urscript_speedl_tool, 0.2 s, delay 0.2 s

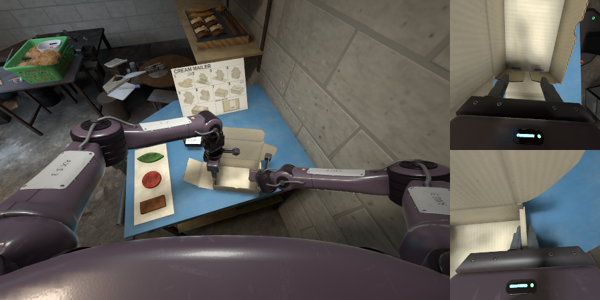R 165 729 359, 6 82 57, 99 0 -11, 9. L -43 680 358, 0 100 1, -12 1 -99, 68. Base. Head 0 56. Camera 765, 0 83 56, 100 0 0

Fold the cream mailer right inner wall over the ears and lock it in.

speedl(in_tool([-0.015, 0.000, 0.023, 0.00, -0.01, 0.03]), a=5) # right
rq_move(237) # right
speedl(in_tool([0.000, 0.000, 0.000, 0.00, 0.00, 0.00]), a=5) # left
rq_move(97) # left
set_base([0.000, 0.000, 0.00])
set_head([0.00, 0.00])
